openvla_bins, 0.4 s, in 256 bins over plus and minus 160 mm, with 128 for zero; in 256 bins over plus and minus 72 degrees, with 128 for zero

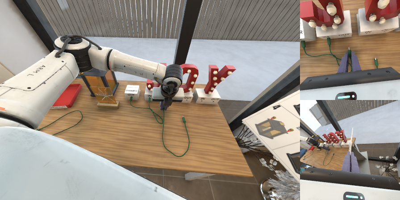R 629 54 202, -43 -23 87, 85 21 48, 3. L 76 42 559, 0 46 89, 100 3 -2, 12. Base. Head 21 48. Camera 487, 0 -67 -74

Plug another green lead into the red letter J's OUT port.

128 128 128 128 128 128 0 121 112 149 129 131 130 1 128 128 128 128 128
